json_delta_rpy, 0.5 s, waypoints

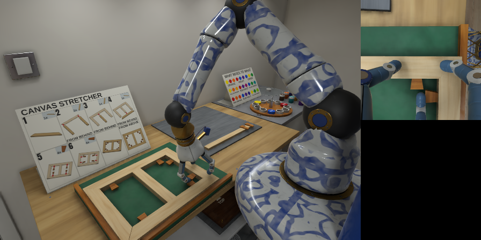R 380 93 848, 2 -32 -95, -88 45 -17, 72, tips 0 -44 146, 38 22 147, -38 22 147. Base. Camera -52 533 1325, 69 -59 -42, -66 -75 -2

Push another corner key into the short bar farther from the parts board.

{"arm": {"position": {"x": -2.8, "y": 0.5, "z": -0.4}, "rotation": {"roll": 0.1, "pitch": 0.2, "yaw": 0.0}, "grip": 0.51, "thumb": {"thumb_x": 0.0, "thumb_y": 0.0, "thumb_z": -0.2}, "index": {"index_x": -0.7, "index_y": -0.1, "index_z": 0.0}, "middle": {"middle_x": -0.2, "middle_y": 0.2, "middle_z": 0.0}}, "base": {"forward": 0.1, "left": 0.0, "turn_left": 0.0}}
